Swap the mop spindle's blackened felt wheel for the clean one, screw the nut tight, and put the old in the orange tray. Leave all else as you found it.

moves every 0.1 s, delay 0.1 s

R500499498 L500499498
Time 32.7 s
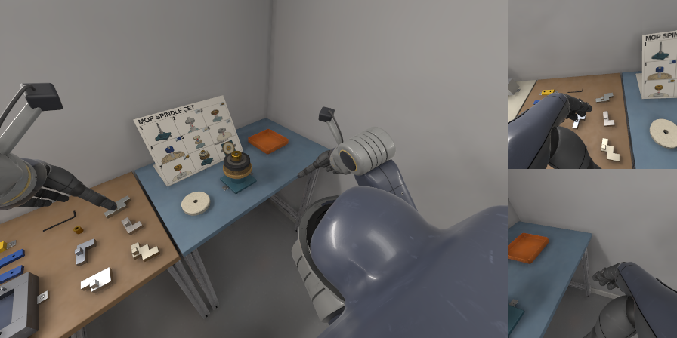C541 R545594359454581536575514565096t515488623i521606624m504606625r487607622l472604602e590605288 L423569310523591534589494456096t515512623i521394624m504394625r487393622l472396602e387547225 E455541

R500496498 L500497498
R500489499e500490501 L500490498e500491500
R500482499e499483499 L500482499e500482500
R500479498e499479499 L500478499e500478500
R500480498e499481499 L500481498e500481500
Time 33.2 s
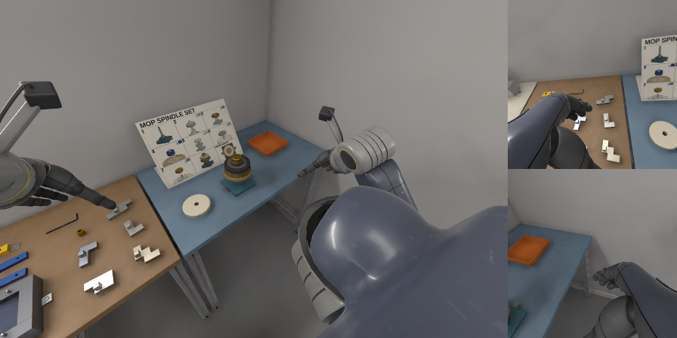C541 R545593359454581536575514565096t515488623i521606624m504606625r487607622l472604602e590605288 L423569310523591534589494456096t515512623i521394624m504394625r487393622l472396602e387547225 E455541

R500485498e500486500 L500486498e500486500
R500493499e500494500 L500494498
hold
hold
hold
R500499498501499500500 L499499497500501501500
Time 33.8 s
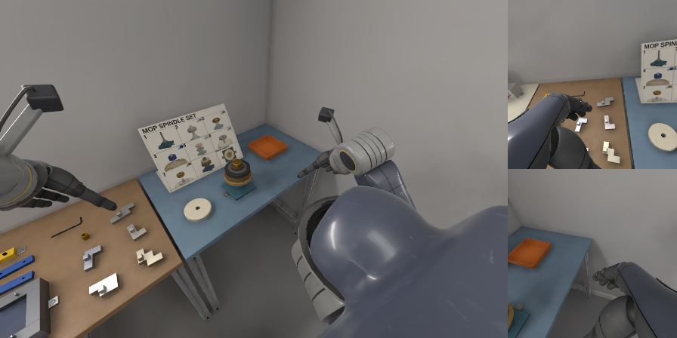C541 R545594359454581536575514565096t515488623i521606624m504606625r487607622l472604602e590605288 L423570310523591534589494456096t515512623i521394624m504394625r487393622l472396602e387547225 E455541

R495500496506495499500 L493503493498507504500
R489501495511490497500 L486507488495514507500
R485501494514486496500 L479512482493521510500
R484501494515485495500 L475515479493526513500
R484501494516484495500 L472517476495528514500e489521458
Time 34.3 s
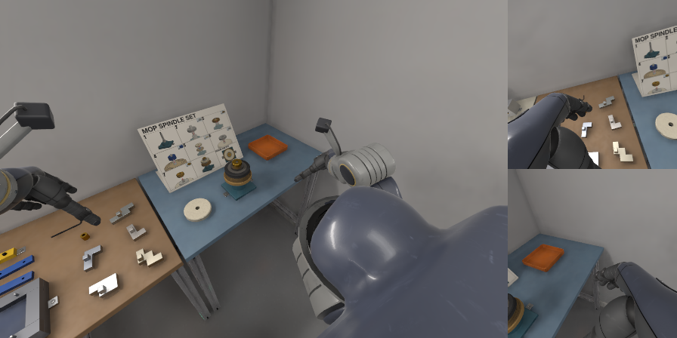C541 R540595357451577541563499577096t515488623i521606624m504606625r487607622l472604602e582617276 L416574304517596521576500435096t515512623i521394624m504394625r487393622l472396602e382553214 E455541

R484502495516484496500 L471518474499528514500e492526452
R484502495516484496500 L470520472504527514500
R485502495516484496500 L468521470509527514500
R485502495516485496500 L468521469515525512500e517562432
R485502495516485495500e437519490 L470520470519523510500e530569435
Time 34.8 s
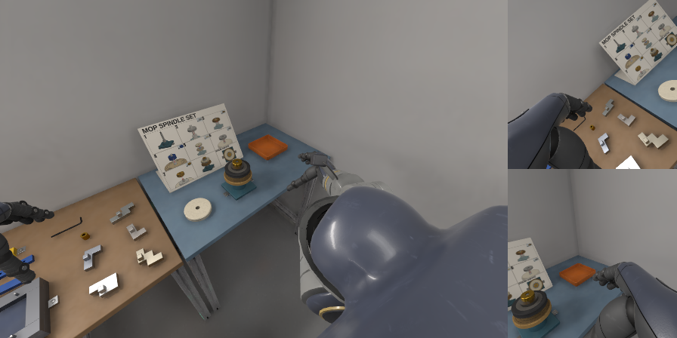C541 R531596356443568547536470588096t515488623i521606624m504606625r487607622l472604602e552634262 L399585290501597523531521407096t515512623i521394624m504394625r487393622l472396602e383577182 E455541

R486501496516485495500e458509491 L473519473521520508500e541570449
R488502497515486496500e479500485 L475517476522517506500
R490502498513487496500e495496482 L479513481519514504500
R492503498511489497500 L484511485515511503500
R495502499507493498500 L491507491510506502500
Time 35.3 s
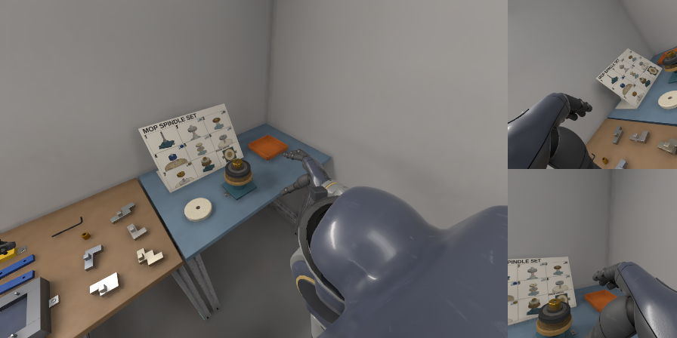C541 R522596354435559548510443582096t515488623i521606624m504606625r487607622l472604602e541635254 L385593278504582557498557418096t515512623i521394624m504394625r487393622l472396602e405608167 E455541

L497503496
R500500499500499500500 L501501499500501501500
R501500499
hold
hold
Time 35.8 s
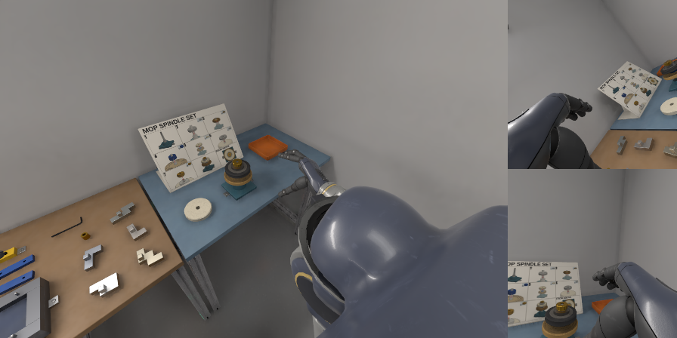C541 R521596354434558548505440580096t515488623i521606624m504606625r487607622l472604602e541635254 L383595277505579562494562422096t515512623i521394624m504394625r487393622l472396602e407611167 E455541

L501499500
hold
R502500499
hold
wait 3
R500499500
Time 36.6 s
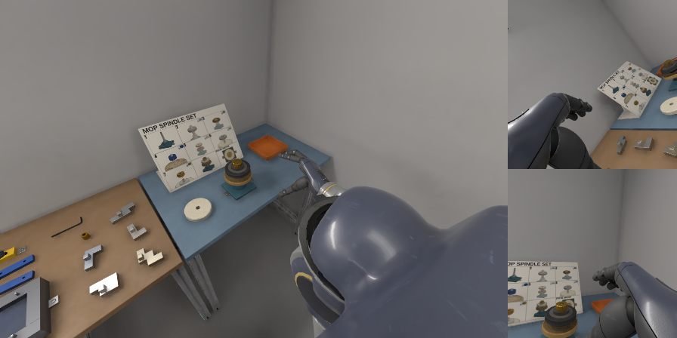C541 R521596354434558548505440580096t515488623i521606624m504606625r487607622l472604602e541635254 L383595277505579562494562422096t515512623i521394624m504394625r487393622l472396602e407611167 E455541

R498499500501499501500
R496499501501498502500
R494498502501498503500e493502505
R490496503502498503500e490503507
R487496504503497504500e490503508
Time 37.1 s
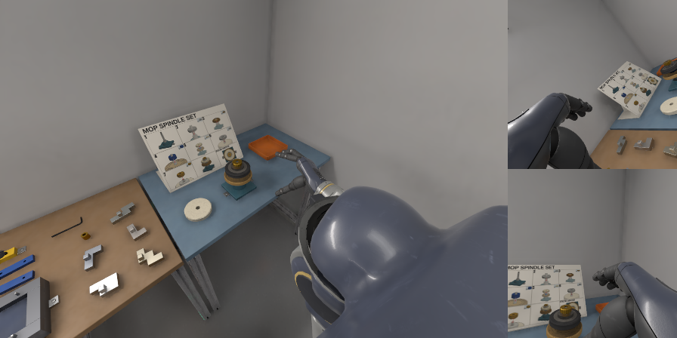C541 R518595355430554547505439579096t515488623i521606624m504606625r487607622l472604602e539636255 L383595277505579562494562422096t515512623i521394624m504394625r487393622l472396602e407611167 E455541

R485494504503496504500e490504509
R484492504504495505500e490504512
R481490505505494505500e489504513
R478488506505494505500e487504516 L501499499
R476485505506493505500e487503517
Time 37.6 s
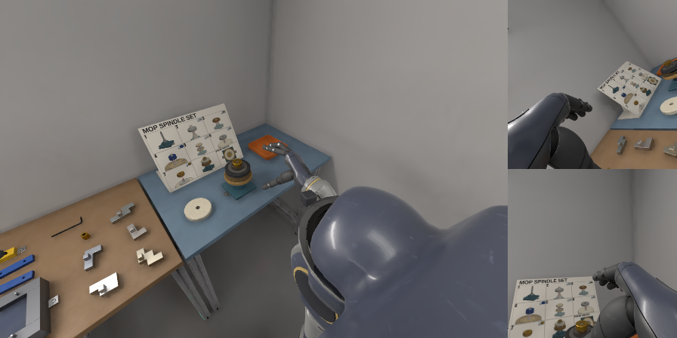C541 R507590358421544543503433574096t515488623i521606624m504606625r487607622l472604602e533638262 L383594277505579562494562422096t515512623i521394624m504394625r487393622l472396602e407611167 E455541

R474482505507492505500e488503519
R472479504508492504500e488502522
R471476503510491504500
R471474502511491503500
R469472500511491502500e492500528
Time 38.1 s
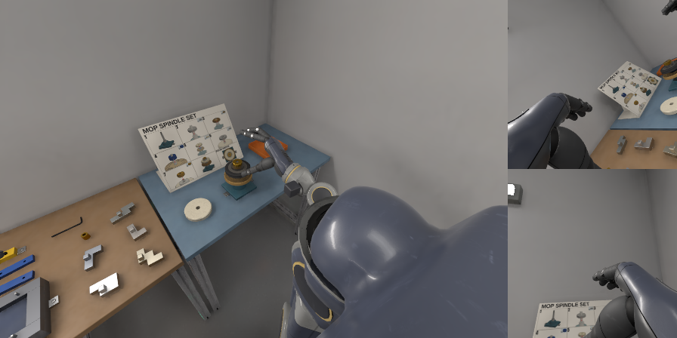C541 R490578360412532536497422562096t515488623i521606624m504606625r487607622l472604602e525639275 L383595277505579562494562422096t515512623i521394624m504394625r487393622l472396602e407611167 E455541

R468471497512491500500e496499530
R469470495513491499500e497497532
R467470493514490498500e498495533
R467472491515491496500e501493534
R467475488516491494500e504492534
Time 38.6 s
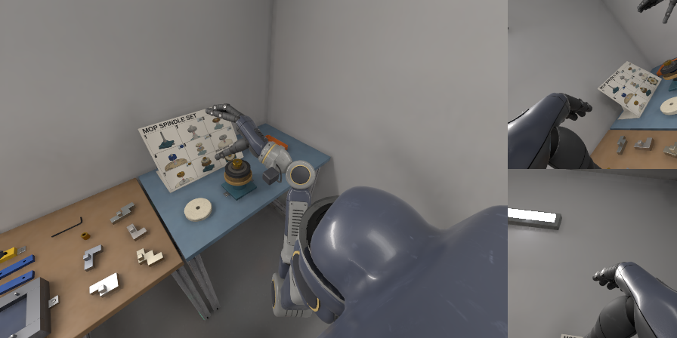C541 R471562356408527526484409539096t515488623i521606624m504606625r487607622l472604602e524637293 L384594277505579562494562422096t515512623i521394624m504394625r487393622l472396602e407611167 E455541

R467479486516491493500e507490534
R468484485515492491500e509488534
R469490485515493489500e512486534
R470495485515493488500e515484534
R472500487515494487500e517481533
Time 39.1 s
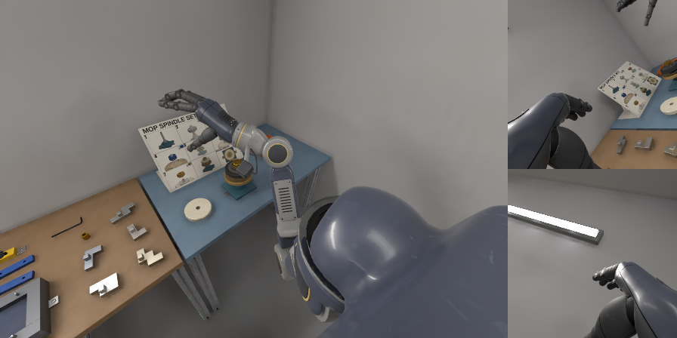C541 R453555349410538522463407507096t515488623i521606624m504606625r487607622l472604602e530629312 L384595277505579562494562422096t515512623i521394624m504394625r487393622l472396602e407611167 E455541

R474505489515495487500e520478532
R477509492514496486500e523475531
R481514496513497485500e524472530
R484518501512498485500e525469527
R488522505511500484500e527467524
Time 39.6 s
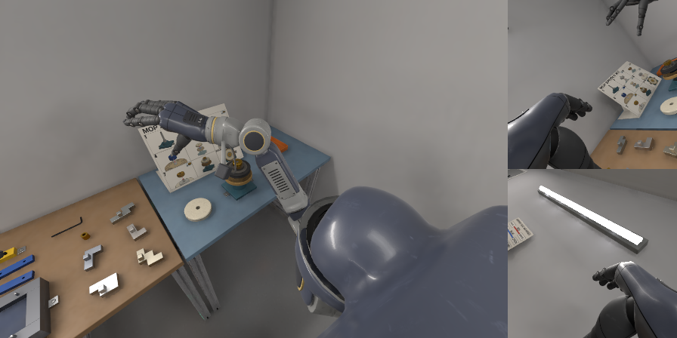C541 R441562346421555528439423481096t515488623i521606624m504606625r487607622l472604602e542615329 L384594277505579562494562422096t515512623i521394624m504394625r487393622l472396602e407611167 E455541

R493525509511501484500e527465520
R498528513510502484500e527465517
R502530516508503484500e525464514
R506530519507503485500e524466510
R510530520506503486500e522468506
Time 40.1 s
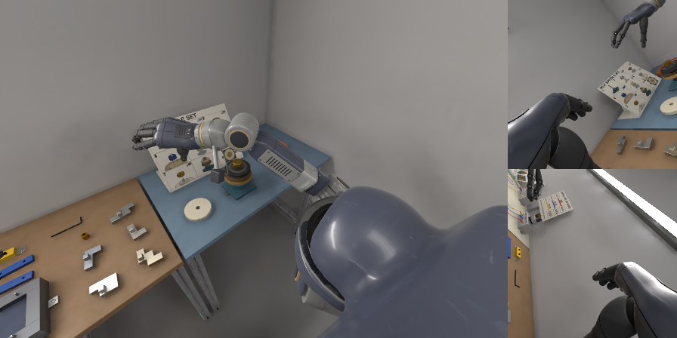C541 R440579355442570542418449473096t515488623i521606624m504606625r487607622l472604602e557596337 L384594276505579562494562422096t515512623i521394624m504394625r487393622l472396602e407611167 E455541

R514529520505504486500e520470504
R516526520505505487500e517472502
R517523519504504489500e516475500
R517521516503504490500e512477500
R516517514503504491500e510481500
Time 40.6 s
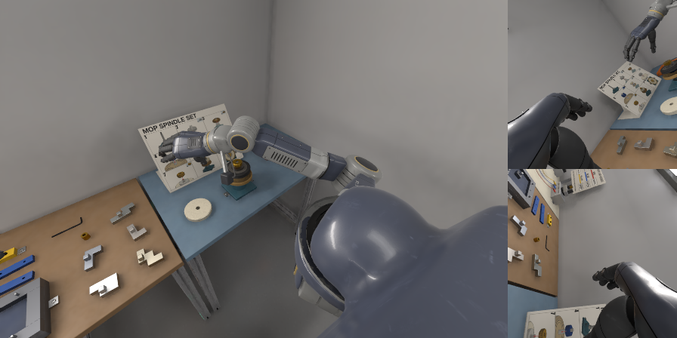C541 R449594366463577552407471476096t515488623i521606624m504606625r487607622l472604602e566581338 L384595276505579562494562422096t515512623i521394624m504394625r487393622l472396602e407611167 E455541

R514513512502503493500e508486499
R512510509501502495500e505488499
R508506505501501497500e502491500
R504503502501501498500
R502500500
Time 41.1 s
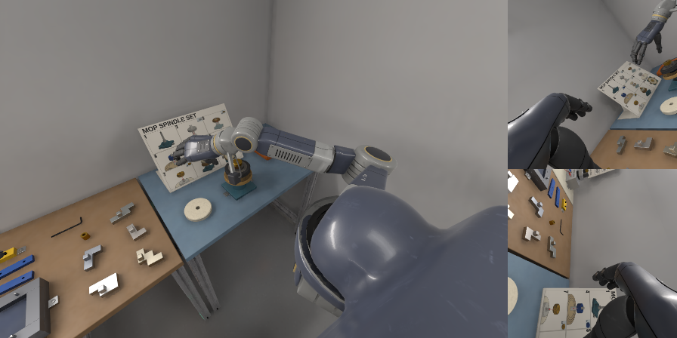C541 R455598371472579555404480479096t515488623i521606624m504606625r487607622l472604602e569575337 L383594276505579562494562422096t515512623i521394624m504394625r487393622l472396602e407611167 E455541

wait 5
R500499499
hold
hold
hold
Re496517499
Re489534498
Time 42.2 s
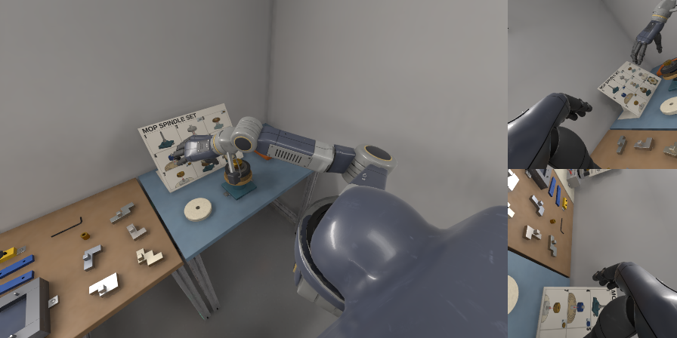C541 R455598371472579555404481479096t515488623i521606624m504606625r487607622l472604602e569578337 L384594277505579562494562422096t515512623i521394624m504394625r487393622l472396602e407611167 E455541

Re485542496
R500499499e482541495
Re479539494
Re477536493
Re475533492
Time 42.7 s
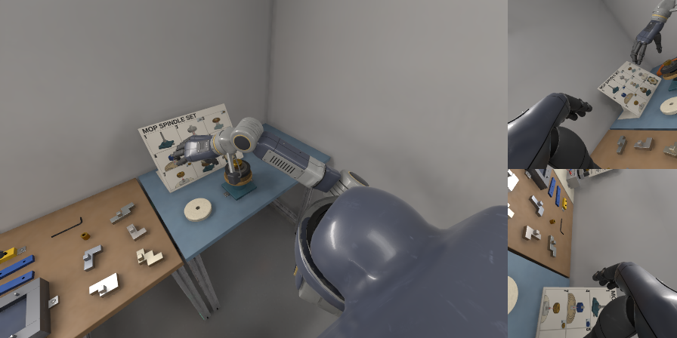C541 R455598371472579555404480479096t515488623i521606624m504606625r487607622l472604602e559600334 L384594276505579562494562422096t515512623i521394624m504394625r487393622l472396602e407611167 E455541

Re473532490
Re472529490
R501499500e472525490
R501499500e475520491
Re486511494
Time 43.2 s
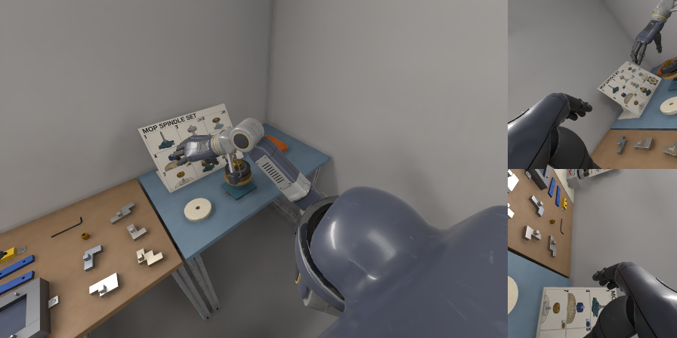C541 R455598371472579555404480479096t515488623i521606624m504606625r487607622l472604602e544615328 L384595276505579562494562422096t515512623i521394624m504394625r487393622l472396602e407611167 E455541

R501500499
hold
hold
hold
B501498499
B504492496
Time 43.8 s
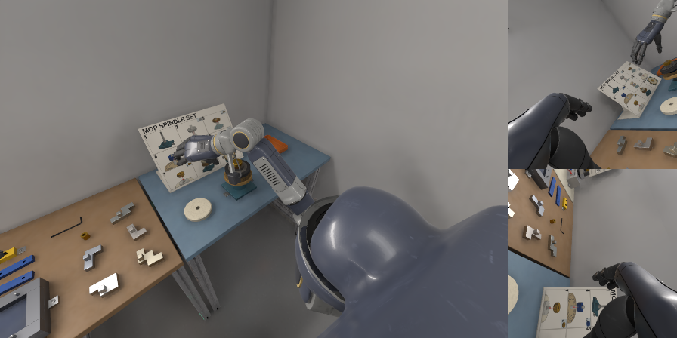C541 R455599371472579555404481479096t515488623i521606624m504606625r487607622l472604602e544615328 L384594277505579562494562422096t515512623i521394624m504394625r487393622l472396602e407611167 E455541

B509484491
B515474486
B520465481
B523457477
B526452473
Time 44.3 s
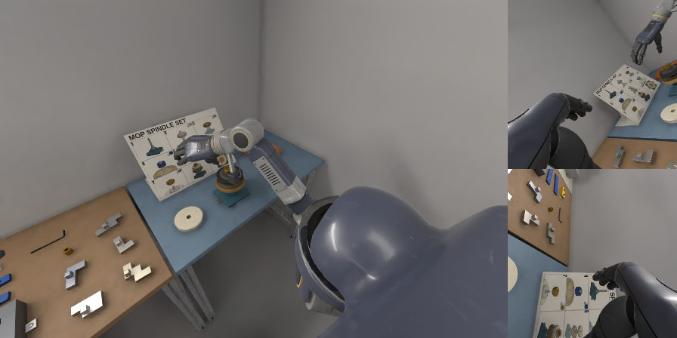C541 R455599372473579555404481479096t515488623i521606624m504606625r487607622l472604602e546615331 L384595277505578562494562422096t515512623i521394624m504394625r487393622l472396602e408611172 E455541

B529447471
B530444469
B531442469
B531442468
B531443469
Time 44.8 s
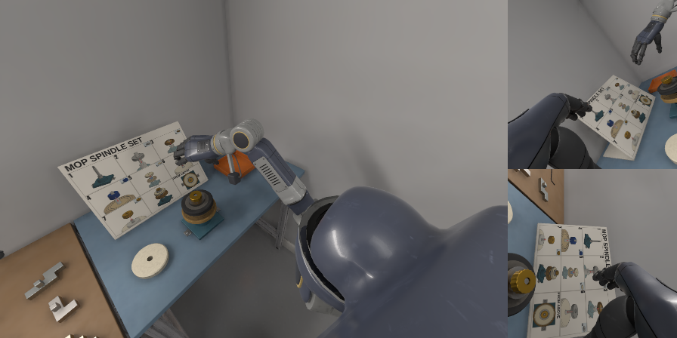C541 R455599371472579555404481479096t515488623i521606624m504606625r487607622l472604602e546615331 L384595277505579562494562422096t515512623i521394624m504394625r487393622l472396602e408611172 E455541

B529446470
B527450473
B524456476
B520463480
B515472484
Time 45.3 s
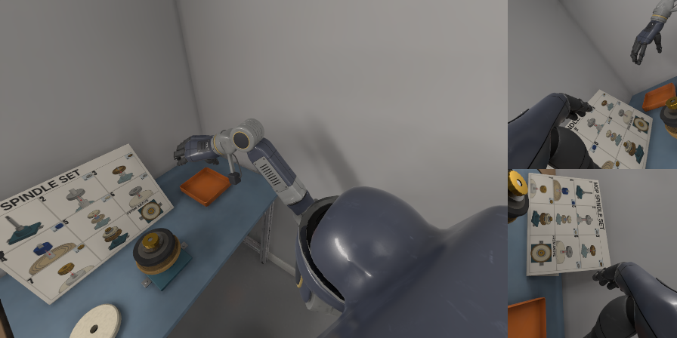C541 R455599370472579555404480479096t515488623i521606624m504606625r487607622l472604602e545615328 L384594276504579561494562421096t515512623i521394624m504394625r487393622l472396602e407611168 E455541

B511481489
B506490494
hold
hold
hold
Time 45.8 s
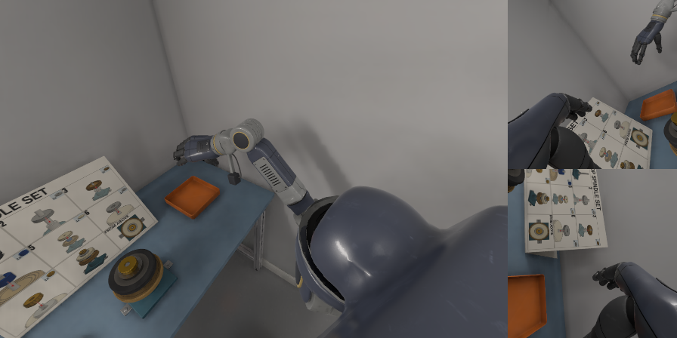C541 R455599370472579555404481479096t515488623i521606624m504606625r487607622l472604602e543615327 L384594276505579562494562422096t515512623i521394624m504394625r487393622l472396602e407611166 E455541

hold
hold
hold
hold
hold
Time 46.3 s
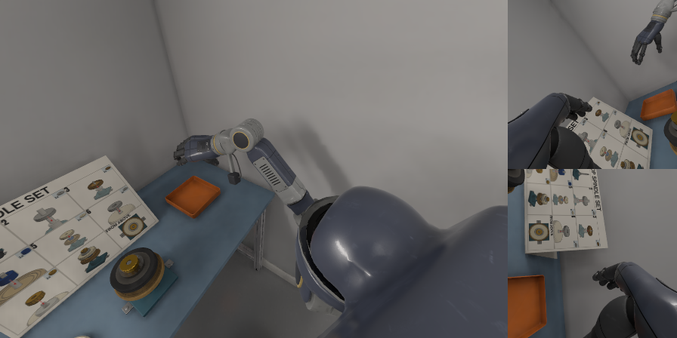C541 R455599371472579555404481479096t515488623i521606624m504606625r487607622l472604602e543615328 L384595276505579562494562422096t515512623i521394624m504394625r487393622l472396602e407611166 E455541

E502500
E518503
E547508
E581514
E608519
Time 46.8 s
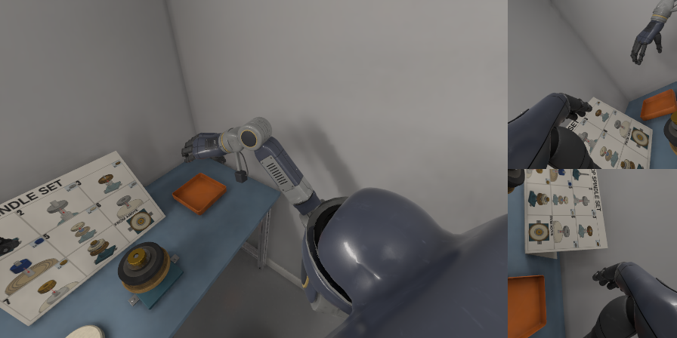C542 R471598375479579558402481490096t515488623i521606624m504606625r487607622l472604602e554615323 L390594290512579561485562423096t515512623i521394624m504394625r487393622l472396602e401611178 E461542

E622522
E619522
E600518
E566512
hold
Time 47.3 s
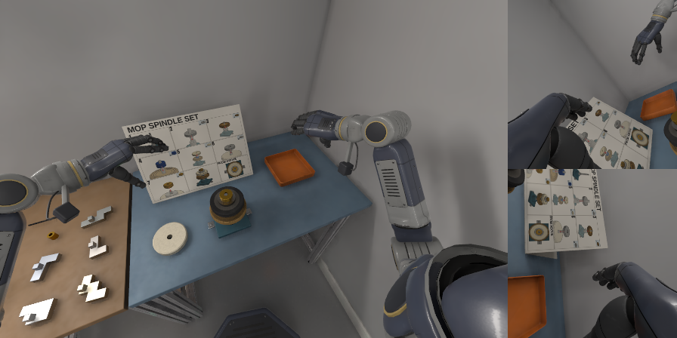C548 R559596368515579560414481547096t515488623i521606624m504606625r487607622l472604602e598613277 L443592343544579544444562445096t515512623i521394624m504394625r487393622l472396602e389608244 E496548

hold
hold
hold
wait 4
Li501500500r500513501l500503502
Li502500500m501500500r500540494l502524507
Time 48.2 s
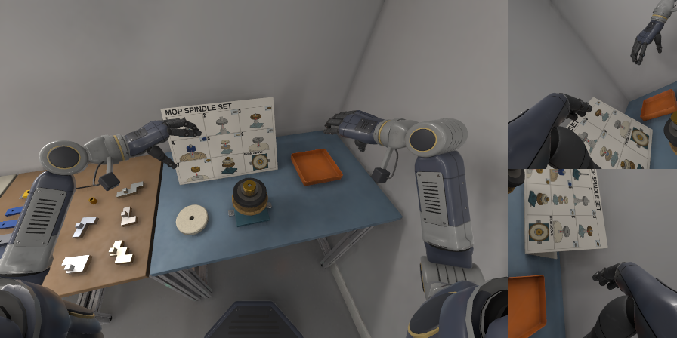C549 R569596363520579558418481554096t515488623i521606624m504606625r487607622l472604602e601612270 L452592347547579540440562449096t515512623i521394624m504394625r487394622l472396602e391608253 E500549

Li502500500m502500500r502561468l506556494
Lm502500500r503550451l507560465
Lr502524457l504537454
Lr501505479l501509465
hold
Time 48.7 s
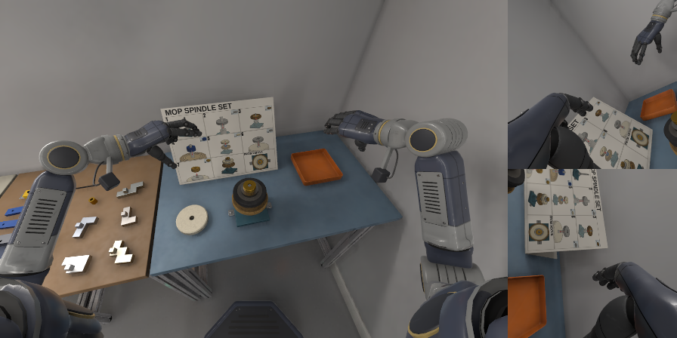C549 R569596363520579558418481554096t515488623i521606624m504606625r487607622l472604602e601612270 L452592347547579540440562449096t515512623i523394624m506394625r490461573l478463568e391608253 E500549

Lr500499495l501499496
Rt500498500i500503499m500501500 Ll501499498
Rt500492496i500510495m500506497r500503499l500501499 Lr500500498
Rt499485491i500517489m500513492r500510495l499506496 Lr500500499
Rt501481487i500520485m500520486r500516490l498513490 Lr500500499
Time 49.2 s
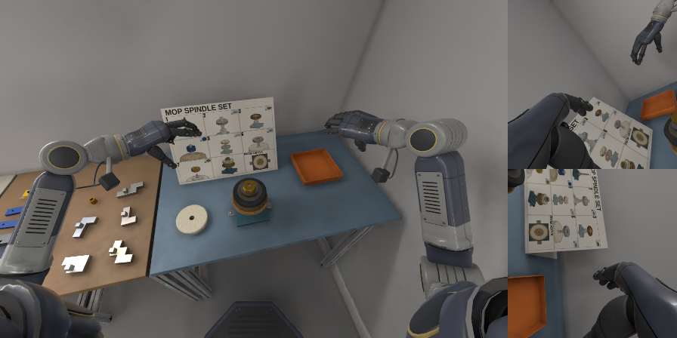C549 R569596363520579558418481554096t515483621i521611622m504610624r487608621l472604602e601612270 L452592347547579540440562449096t515512623i523394624m506394625r490460567l479461559e391608253 E500549

Rt500484488m500514489r500517488l498516486
Ri500509492m500511491r500511491l498515486
Rt497496496r500507493l499509490
Rt499499498r500505495
Rt501499499m500501499l499504496 Lt500498501i501503501m500502500
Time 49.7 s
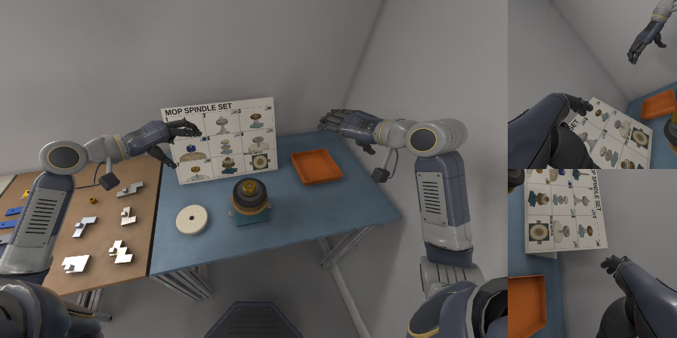C549 R569596363520579558418481554096t514464607i521630607m504630609r487628607l470622587e601612270 L452592347547579540440562449096t515512623i523394624m506394625r490460566l479461559e391608253 E500549

Rl499503496 L507502498499502503500t500490501i500513501m500510500
L517505496497505506500t500489501i500515501m500512500
L528508494495509510500t500486501i500511500m500512500
L537511493494511514500t500488500i500510500m500512500e492474533
L543513492493513516500t500489500i500504500m500511500e494468541
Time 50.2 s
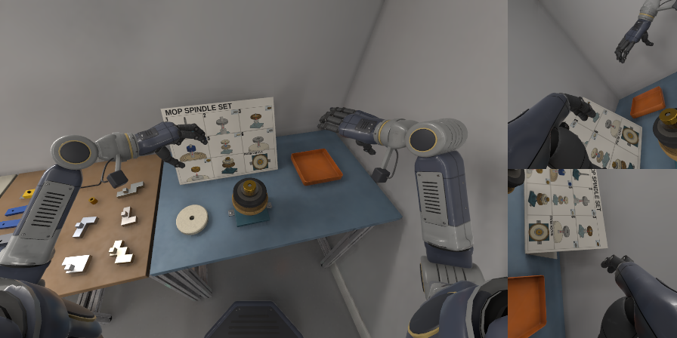C549 R569596363520579558418481554096t515464606i521630607m504630608r487631604l469625583e601612270 L461595345541586531429551452074t515498625i523410626m506408625r490460566l479461559e388601263 E500549

L545514492492514516500t500495500i500504500m500505500e501467547
L545514491492513516500i501500500e510467550
L546514491493513517500t500491500i500505500m500503500r500500498l500500499e518468552
L544514491493513516500t500499500i500500499m500501500r500500499l500500501e526470551
L542513491493513515500t500492499i499505499m500506499r500500499l500500499e532474547
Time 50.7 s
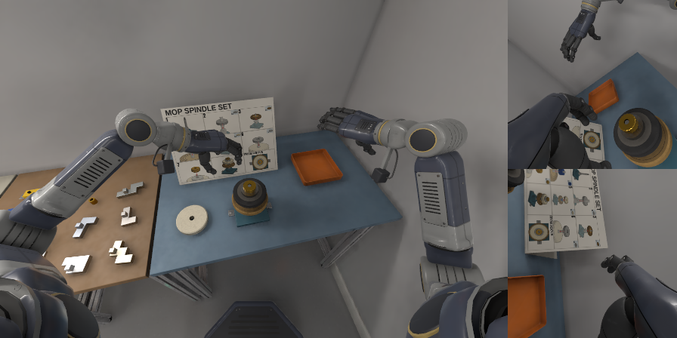C549 R569596363520579558418481554096t515464606i521630607m504630608r487631604l469625583e601613269 L485604341516598509407519468055t515487625i524417626m506416625r490460565l479461559e394583289 E500549

L534511492494510512500t500503500i500499500m501500500r500500501l500500501e531480537
L524508494496507509500t500503500m500499500
L513504496498504505500
L504500498500502501500
hold
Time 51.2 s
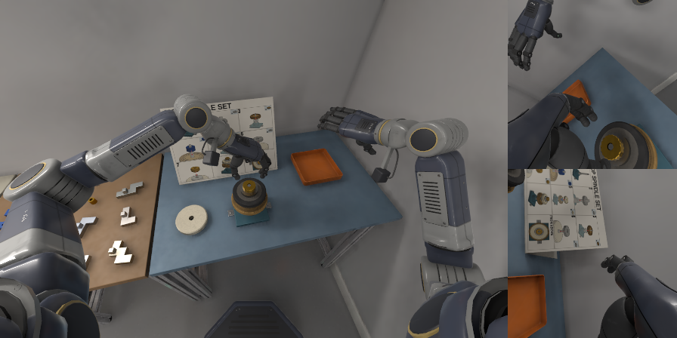C549 R569596363520579558418481554096t515464606i521630607m504630608r487631604l469625583e601612269 L498608337499600500402499482057t515489625i524417625m506417625r490460566l478461560e405576302 E500549

hold
hold
L500500499
L500500498
hold
hold
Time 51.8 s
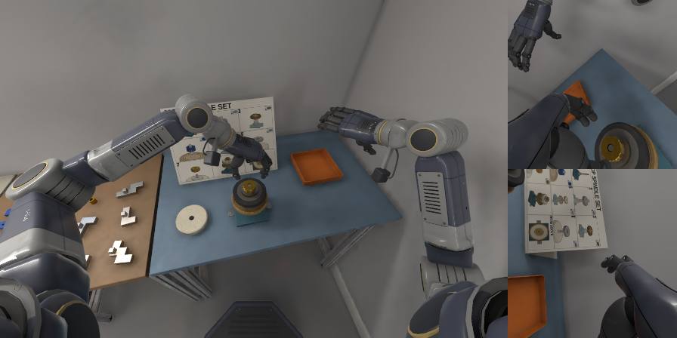C549 R569596363520579558418481554096t515464606i521630607m504630608r487631604l469625583e601612269 L498608337500600500402500482058t515489624i524417625m506417625r490460566l478461560e405576301 E500549

L499502499500507500500
L498505499500516500500
L498507499500522500500
L499508499500526500500
L499509499500527500500e517501510
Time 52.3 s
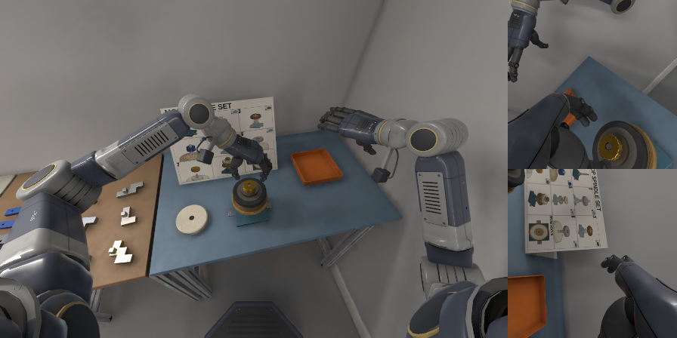C549 R569596363520579558418481554096t515464606i521630607m504630608r487631604l469625583e601612270 L497611338500600500400500507058t515489624i524417625m506417625r490460566l478461560e409580304 E500549

L498510499500527500500t500497500i500504500m500504500e517499510
L498511499500526500500t500491500r500500499l500500499e519500510
L499512499500525500500t500497500i500503500m500503500r500499500l501500500
L499513499500522500500t500491499i500505500m500505499r500500499l501500499
L499513499500520500500t500502500i500501500m500501500r500500501l501500500
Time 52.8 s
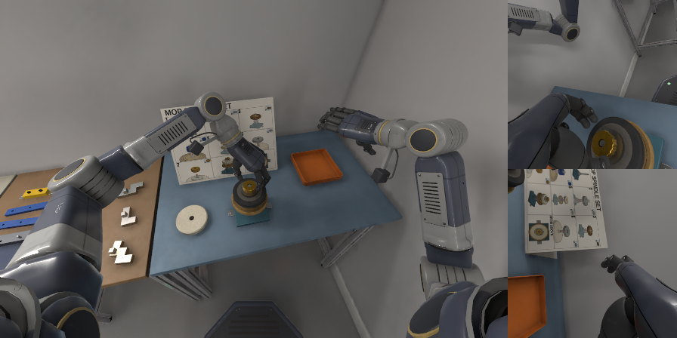C549 R569596363520579558418481554096t515464606i521630607m504630608r487631604l469625583e601613269 L497617338500600500416500554049t515484625i524420625m506420625r490460566l479461559e419580308 E500549

L499511499500517500500
L499509499500513500500m500498501l500500501
L499505498500508501500i500499500
hold
L500500499501500500500r500500499
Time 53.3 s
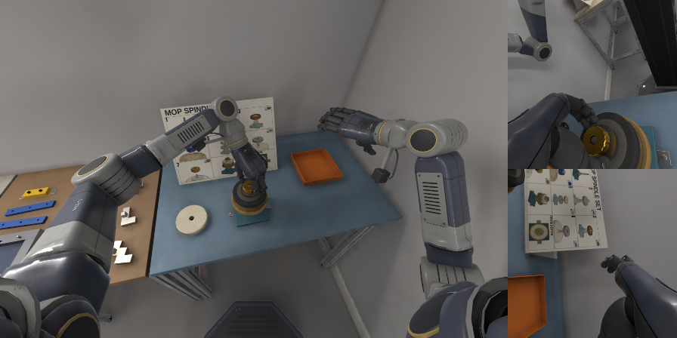C549 R569596363520579558418481554096t515464606i521630607m504630608r487631604l469625583e601613269 L496622337500600499431500573049t515485625i524421625m506421626r490460567l479461560e424581310 E500549

hold
L499499499
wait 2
L499499499
hold
L498499499
hold
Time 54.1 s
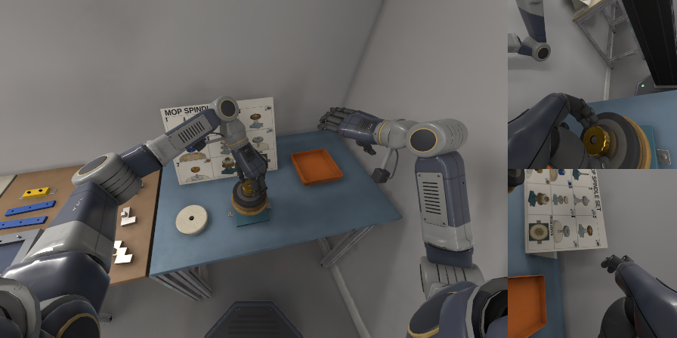C549 R569596363520579558418481554096t515464606i521630607m504630608r487631604l469625583e601613269 L496622338500600500431500572050t515485625i524421625m506421626r490460566l479461560e424581310 E500549

hold
hold
L501500499t500497500i500501500m500502500
L501501500t500490499i500505500m500505499r500500499l500500498
Lt500493500i500507500m500508500r500500501l500501500
L500500499t500489500i500512500m500512500r500500501
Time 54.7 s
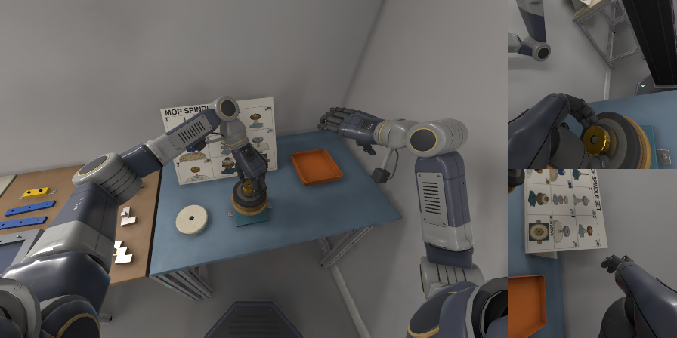C549 R569596363520579558418481554096t515464606i521630607m504630608r487631604l469625583e601613269 L497623338500600500431500572041t515480624i524424625m506424625r490460565l479461559e424581310 E500549

Lt500492498i500503499m500503499r500499500l501500500
Lt502476493i499508497m500507496r500500497l501499498
Lt504461485i498515495m500514493l501500497
L500499498500499500500t504460483i498517495m499517493r500500497l500500497
L501498498500495500500t504459483i498521495m499520493r500500497e495499498
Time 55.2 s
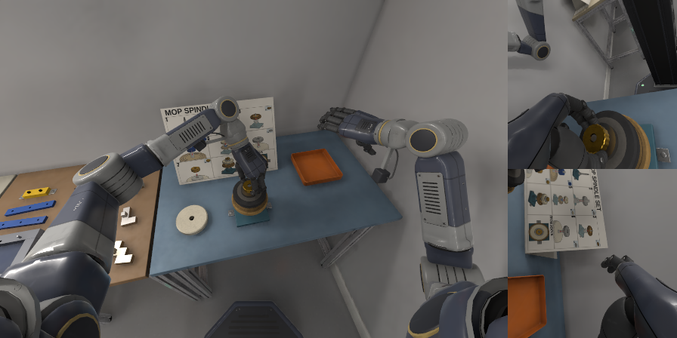C549 R569596363520579558418481554096t515464606i521630607m504630608r487631604l469625583e601612269 L497623338500600500431500572033t516476624i524429625m506429624r490460564l479461557e425581310 E500549

L501498498500489499500i498521494r500500497l500500497e490499497
L501498498500482499500r500500497l501499498
L501499499500476500500t506459482i497519494r500500497l501499498
L501499499500470500500r500499497l500499498
L501499499500464499500t511461484i496517495l500500498
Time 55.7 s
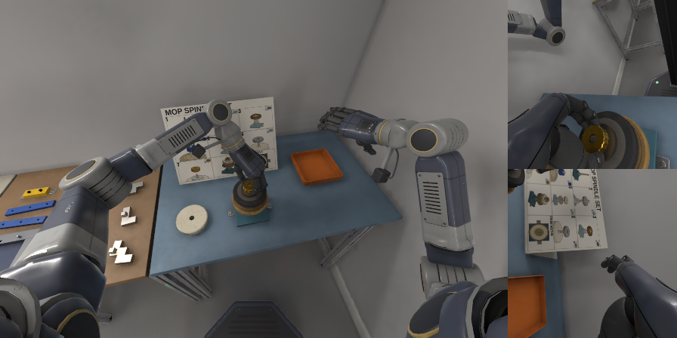C549 R569596363520579558418481554096t515464606i521630607m504630608r487631604l469625583e601612269 L497623338499600500412499548031t509476623i526431625m505429625r490460559l479460554e416583306 E500549

L501499500501456499500t514463485i495516495m500519492r500499498l500499498e470504481
L501498501501450500500t518465487i495514496m500518493
L501499501501450500500t518467488i496513496m500517494r499499499l500499499
L501499499500454499500t513467488i496515496m500516495e488504489
L501499497500456499500m500514495r499499499
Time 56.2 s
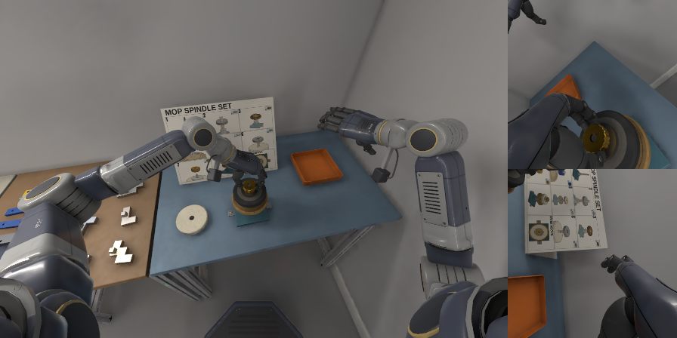C549 R569596363520579558418481554096t515464606i521630607m504630608r487631604l469625583e601612269 L496622338499600500405499467032t517477624i525429625m505431625r490459557l479459551e403585297 E500549

L501499497500455500500t505464486i497518495r500499499
L502499497501454500500t504463485i497519494m501514494r500498499
L502499497501451500500t503462485i497520494m501515494
L502499498500448500500
L502499499500446500500t505462484m501516493e548503525
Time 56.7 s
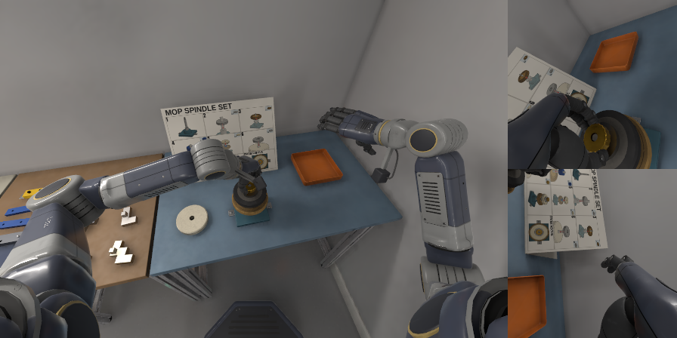C549 R569596363520579558418481554096t515464606i521630607m504630608r487631604l469625583e601613270 L496622338500600499465500406032t517476624i524429625m505431625r490457556l478459551e413588303 E500549

L502499499501446501500
L502499499500446501500e554491522
L502499500500446501500e549465524
L502499500500447501500e544441523
L501499500500447501500e542436516
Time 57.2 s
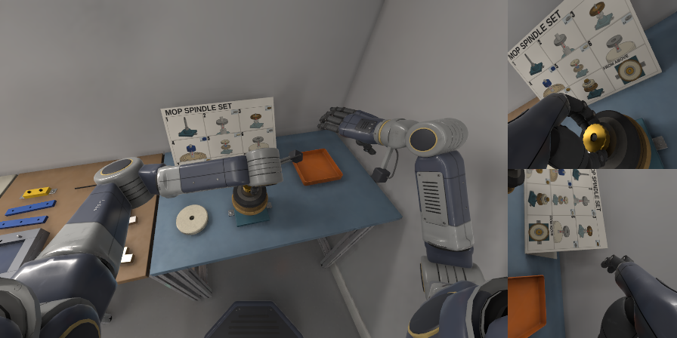C549 R569596363520579558418481554096t515464606i521630607m504630608r487631604l469625583e601612270 L497622338501600500561499421032t516476624i524429625m505430625r490457556l478459551e438574315 E500549

L500499500500446501500e540447508
Re499499500 L500498500500447500500e535462501
L500498501500456500500e527477499
L499498500499468500500t504469489i497517495m501514495e516485498
L499498500499482500500t502488497i499507498m500506498e510487498
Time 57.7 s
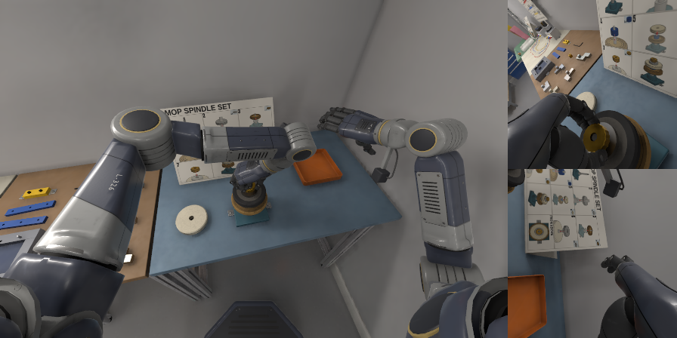C549 R569596363520579558418481554096t515464606i521630607m504630608r487631604l469625583e600613270 L497623338500600500600500499032t516476624i524429625m505430625r490457556l478459551e453556317 E500549

L499498500500495500500t500501500i500499500m500499500
L499498500500501500500t501502500i500498500m500498500
L498498500500504500500t501503500i500497500m500498500
L499499499499511500500t501503500i500496500m500497500
L499499498499521500500t500506500i499496500m501495500r500500503l500502502e494490499
